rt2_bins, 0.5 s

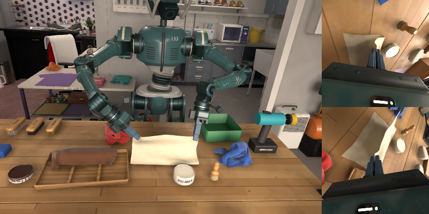R 583 -110 102, 1 69 -72, 61 57 55, 2. L 574 137 101, 32 -14 -94, 95 0 32, 2. Base. Camera 1352 -60 604, -90 5 -43, 3 100 6

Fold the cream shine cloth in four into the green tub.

0 102 124 107 106 93 172 255 99 125 106 128 96 128 255 128 128 128
